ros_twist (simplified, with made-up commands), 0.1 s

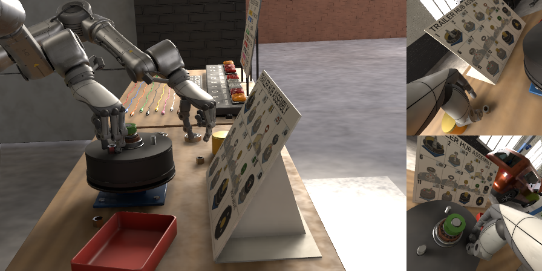R 564 -46 139, 0 2 -100, 76 -64 -1, 14, tips 15 30 134, 16 73 135, 7 47 78, -11 44 70. L 749 188 79, 0 -1 -100, -87 49 0, 17, tips 15 -27 134, 16 -74 135, 7 -47 80, -11 -43 71. Base. Camera 789 -1104 487, -2 95 -30, 100 1 -4

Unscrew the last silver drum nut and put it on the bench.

right_twist: {linear: {x: -0.003, y: 0.003, z: 0.000}, angular: {x: -0.03, y: 0.03, z: -1.09}}
right_gripper: {position: 0.008}
right_thumb: {thumb_x: 0.000, thumb_y: 0.000, thumb_z: 0.000}
right_index: {index_x: 0.001, index_y: -0.016, index_z: 0.000}
right_middle: {middle_x: 0.000, middle_y: 0.000, middle_z: 0.000}
right_ring: {ring_x: 0.000, ring_y: 0.000, ring_z: 0.000}
left_twist: {linear: {x: 0.001, y: 0.005, z: -0.002}, angular: {x: 0.00, y: 0.00, z: 0.00}}
left_gripper: {position: 0.017}
left_thumb: {thumb_x: 0.000, thumb_y: 0.000, thumb_z: 0.000}
left_index: {index_x: 0.000, index_y: 0.000, index_z: 0.000}
left_middle: {middle_x: 0.000, middle_y: 0.000, middle_z: 0.000}
left_ring: {ring_x: 0.000, ring_y: 0.000, ring_z: 0.000}
cmd_vel: {linear: {x: 0.000, y: 0.000}, angular: {z: 0.00}}
